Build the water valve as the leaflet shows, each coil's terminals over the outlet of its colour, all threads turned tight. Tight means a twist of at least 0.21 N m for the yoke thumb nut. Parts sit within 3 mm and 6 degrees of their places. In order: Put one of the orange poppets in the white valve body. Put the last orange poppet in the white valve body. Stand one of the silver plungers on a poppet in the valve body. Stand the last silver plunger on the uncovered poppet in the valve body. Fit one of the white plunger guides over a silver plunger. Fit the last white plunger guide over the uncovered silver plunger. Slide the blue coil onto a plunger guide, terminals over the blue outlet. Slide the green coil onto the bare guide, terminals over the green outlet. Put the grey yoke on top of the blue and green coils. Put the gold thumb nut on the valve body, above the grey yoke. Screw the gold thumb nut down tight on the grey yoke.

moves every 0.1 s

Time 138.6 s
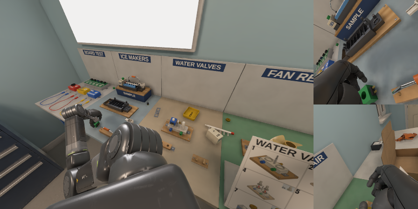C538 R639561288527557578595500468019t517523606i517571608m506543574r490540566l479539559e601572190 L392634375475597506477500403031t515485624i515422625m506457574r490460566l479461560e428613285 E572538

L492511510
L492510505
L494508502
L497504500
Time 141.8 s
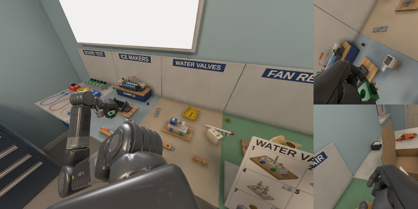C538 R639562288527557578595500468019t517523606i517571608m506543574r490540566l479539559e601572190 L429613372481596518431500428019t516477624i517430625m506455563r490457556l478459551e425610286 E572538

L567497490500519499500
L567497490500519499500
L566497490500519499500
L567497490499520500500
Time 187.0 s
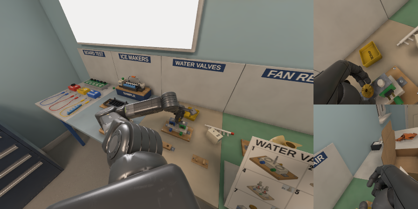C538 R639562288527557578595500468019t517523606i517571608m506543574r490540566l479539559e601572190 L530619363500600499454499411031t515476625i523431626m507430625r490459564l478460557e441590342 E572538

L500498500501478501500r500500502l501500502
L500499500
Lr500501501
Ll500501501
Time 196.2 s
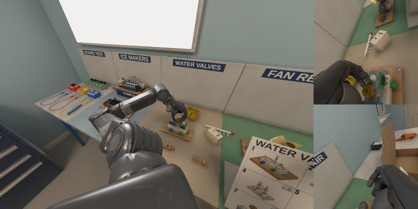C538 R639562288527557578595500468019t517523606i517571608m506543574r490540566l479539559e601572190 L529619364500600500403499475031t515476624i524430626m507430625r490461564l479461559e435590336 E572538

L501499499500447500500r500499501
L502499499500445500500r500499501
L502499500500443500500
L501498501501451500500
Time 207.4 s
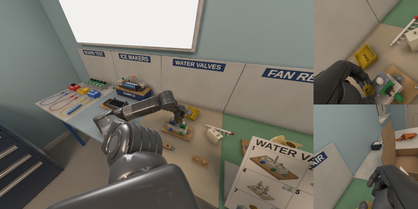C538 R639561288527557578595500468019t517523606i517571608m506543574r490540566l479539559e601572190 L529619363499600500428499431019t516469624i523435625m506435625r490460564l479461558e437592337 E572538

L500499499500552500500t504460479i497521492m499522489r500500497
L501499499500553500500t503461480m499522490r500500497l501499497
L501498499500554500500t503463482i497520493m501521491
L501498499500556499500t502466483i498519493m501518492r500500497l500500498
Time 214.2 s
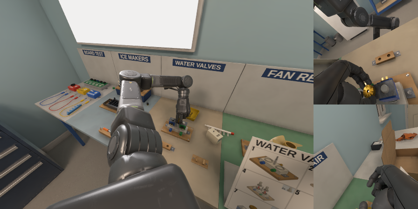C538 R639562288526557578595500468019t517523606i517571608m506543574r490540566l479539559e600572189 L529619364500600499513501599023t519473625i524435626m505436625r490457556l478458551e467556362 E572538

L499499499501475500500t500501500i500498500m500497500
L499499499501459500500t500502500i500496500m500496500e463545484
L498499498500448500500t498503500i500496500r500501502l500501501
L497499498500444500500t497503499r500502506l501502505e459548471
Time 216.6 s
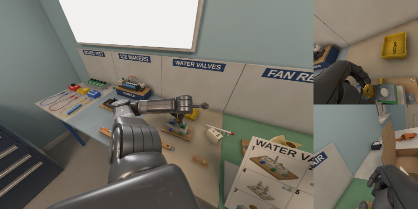C538 R639561288527557578595500468019t517523606i517571608m506543574r490540566l479539559e600572190 L529619363500600500504500400029t515475625i524431626m506431626r490460566l479461559e454586352 E572538

L500501499500512500500t500495500m500506500
L500500498500523500500t500499499m500502499
L500500498500533500500t501482495i498510497m499508497r500500499l500500499
L499499499500538500500t503467486i497518493m499516492r500500497l501500497
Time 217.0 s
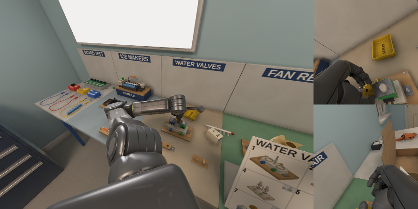C538 R639561288526557578595500468019t517523606i517571608m506543574r490540566l479539559e600572189 L529619363500600499472499404021t516471624i524435626m506434625r490460565l479461559e446589346 E572538

L500498499500538500500t505457478i496524490m499522489
L500498499501534499500t504459478r500500497
L501498499501531499500t503459478i496525490r500500497l501500497
L501498499500530499500t502459478i497525490
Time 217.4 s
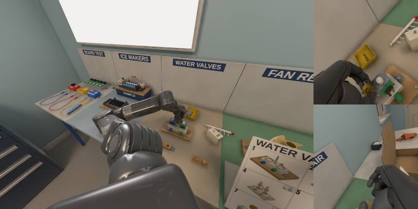C538 R639561288527557578595500468019t517523606i517571608m506543574r490540566l479539559e601572189 L529619363500600500430500429018t519468624i522435626m505437625r490460562l479461556e437592337 E572538

L501498499500529500500t500459478m500519491r500500497
L502498499500529500500r500500497l500500498
L502498498500529500500
L502498498500529500500
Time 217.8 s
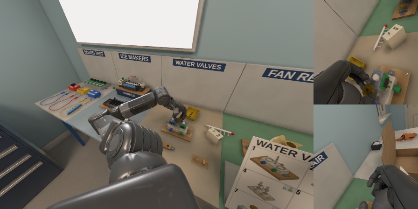C538 R639561288527557578595500468019t517523606i517571608m506543574r490540566l479539559e601572189 L529619364500600500407500463017t520469624i524435626m506437625r491460558l479461553e434590335 E572538

L503498498500529500500t498459478r499499498l500499499
L503498497500529500500
L502498497500529500500
L502498497500529500500t497458477i496524490r500498499l500499499
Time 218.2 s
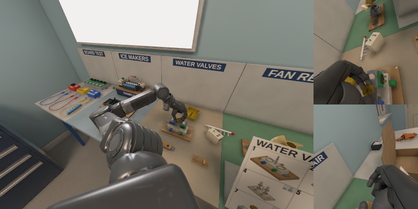C538 R639561288527557578595500468019t517523606i517571608m506543574r490540566l479539559e601572189 L529619364500600500400500502017t520469624i524436626m506438625r490459557l479460552e436588338 E572538

L502498497500529500500e511490514
L502498496500530500500
L502498496500530500500
L502498496500530501500t495458477m500517491r500499499l500499500
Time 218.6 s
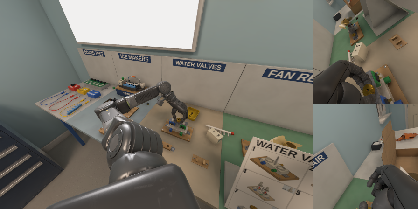C538 R639562288527557578595500468019t517523606i517571608m506543574r490540566l479539559e601572189 L530620364501600500409500542017t520469624i525436626m506438624r490458556l478459551e441584344 E572538

L501498496500530501500
L501498496499530501500
L500498495499531501500
L500498495500531501500t493458477m499516493e520478518
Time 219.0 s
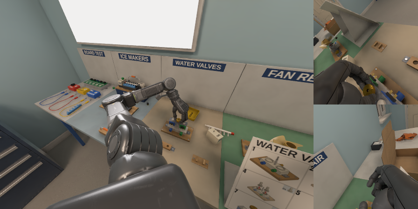C538 R639562288527557577595500468019t517523606i517571608m506543574r490540566l479539559e601572189 L530619364500600500433500574017t522470624i525437625m506438624r490457556l478458551e448579351 E572538

L500498496500530500500e520476517
L501499498500529500500t492458477i496517493m499517492e521474516
L502498499500530501500
L505498500500530500500t501460478i497514493m499520489
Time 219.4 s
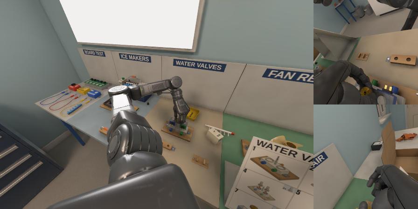C538 R639561288527557578595500468019t517523606i517571608m506543574r490540566l479539559e601572189 L529620363500600499469500595012t521467623i522444623m507437625r490457556l478458551e456569357 E572538

L505498500500530500500
L507497500501529500500
L506497501501527500500t495474485i498516494m497519491
L505496502501517500500t494477486i498517493
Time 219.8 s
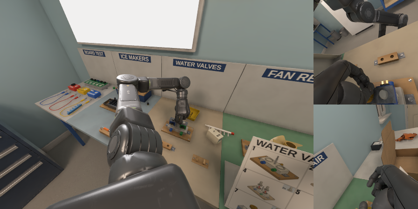C538 R639561288527557578595500468019t517523606i517571608m506543574r490540566l479539559e601572189 L529620362500600499510501600000t528449617i523444623m505442623r490457556l478458551e466558362 E572538

L505496502501507500500m500517492
Lt492478487i495519492m504515493
Lt491477486
Lt491476486m502515492
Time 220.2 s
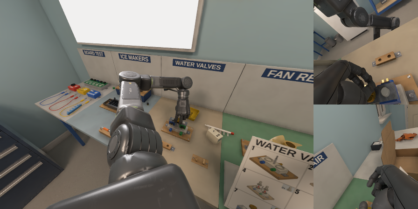C538 R639561288527557578595500468019t517523606i517571608m506543574r490540566l479539559e601572190 L529620362500600499516501599000t532449617i529444624m504446623r490457556l478458551e468556363 E572538

Lt493480489i490517493m499513493r499500501
Lt490496499i493506497m499503498r500501504l501501503
Lt487520506i496492500m500490501r500503509l501503505
Lt487532508i501486501m500484502r500501506l500502504
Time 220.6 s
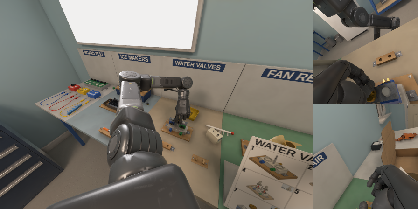C538 R639562288527557578595500468019t517523606i517571608m506543574r490540566l479539559e600572190 L529620362500600499516501599000t532446616i524442624m507443623r490459560l479460554e467556363 E572538

Lt485538508m500483502r500501503
Lt484543508i500492500m499491501r500500502l500500502
Lt481547507i499497500
Lt478550506i499499500m500501500r500500502
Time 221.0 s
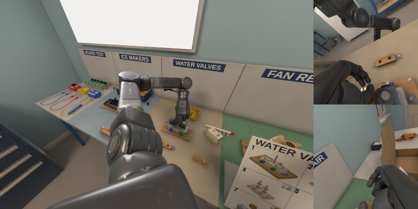C538 R639561289527557578595500468019t517523606i517571608m506543574r490540566l479539559e601572191 L529619362500600498515502599009t527453617i524429625m506428625r490460564l478461557e468557363 E572538

Lt476551505r500500502l501500502
Lt475550504
Lt474548503
Lt474548503l500500501
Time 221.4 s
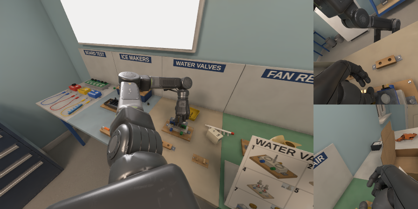C538 R639561289527557578595500468019t517523606i517571608m506543574r490540566l479539559e602572192 L529619362499600498515502599013t524457618i523429626m507429625r490460566l479461559e468557364 E572538

Lt473548503
L509499512t471549502
L509498512t469549501
L509498513t468549500
L510497512t470549500
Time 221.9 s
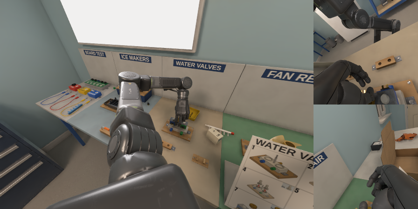C538 R640561289527557578595500468019t517523606i517571608m506543574r490540566l479539559e602572191 L528619362498600498515503599012t522456619i523429626m507429625r490460566l479461559e468557364 E572538

Lt472549501
L511497512
Lt475550501
Lt474551501
L510497511t472551501
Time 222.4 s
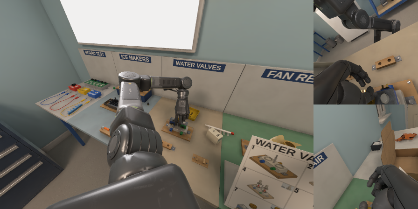C538 R640561289527557578595500468019t517523606i517571608m506543574r490540566l479539559e602572191 L528619362498600497515503599011t523455620i523429626m507429625r490460566l479461559e468557364 E572538

L507496508t473551501
L504495504t472551500
L502493503
L502492503t474548499
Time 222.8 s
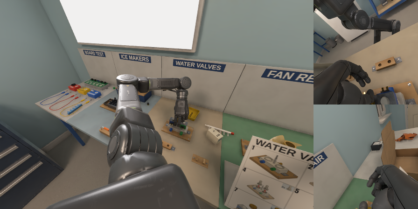C538 R639561289527557578595500468019t517523606i517571608m506543574r490540566l479539559e601572191 L526618360499600498515503599017t519461622i523429626m507429625r490460566l479461559e465560362 E572538

L504489504t475545498
L507489506t479542498
L509488508t480540498
L511488510t481539498
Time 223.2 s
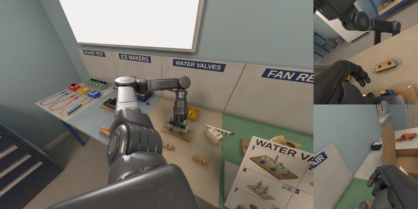C538 R639561289527557578595500468019t517523606i517571608m506543574r490540566l479539559e601572190 L525618359498600497515503599021t517465623i523429626m507429625r490460566l479461559e463561361 E572538

L512490512t481537498
L508498508t500503499
L505499505t513481502
L502499503t514479502
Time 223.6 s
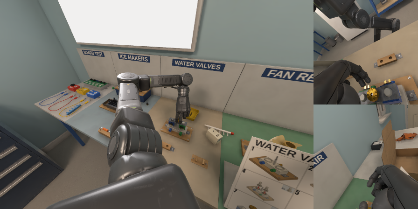C538 R639562288526557577595500468019t517523606i517571608m506543574r490540566l479539559e600572189 L528615362500600499515501599052t503496623i523429626m507429625r490460566l479461559e465557362 E572538

L500500501t509486500
L500501500t504493500
hold
hold
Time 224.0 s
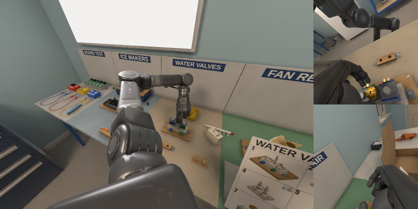C538 R639562288527557578595500468019t517523606i517571608m506543574r490540566l479539559e600572189 L529616364500600500516500599034t515478625i523429626m507429625r490460566l479461559e467556362 E572538

hold
hold
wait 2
L499498498
L498498498
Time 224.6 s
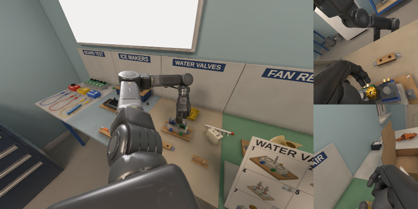C538 R639562288526557578595500468019t517523606i517571608m506543574r490540566l479539559e600572189 L529616363500600500516500599033t515477625i523429626m507429625r490460566l479461559e467556362 E572538

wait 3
Lt500501500m500499500
hold
L500497499
L500494499
L499488499
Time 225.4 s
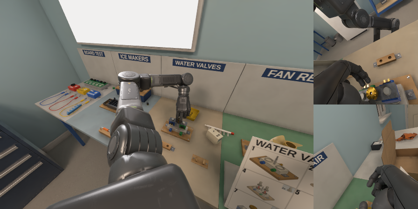C538 R639562288526557578595500468019t517523606i517571608m506543574r490540566l479539559e600572189 L529615363499600500516500599034t515478625i523429626m507428625r490460566l479461559e467556362 E572538

L499483499
L507481494
L520481485
L534480476
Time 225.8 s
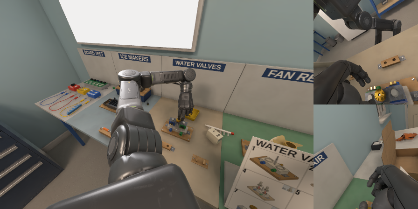C538 R639562288527557578595500468019t517523606i517571608m506543574r490540566l479539559e601572189 L533608361500600500516500599034t515478625i523429626m507428625r490460566l479461559e469553362 E572538

L543477469e535464502
L546476467e541467500
L545477468e540471497
L541479472e538472494
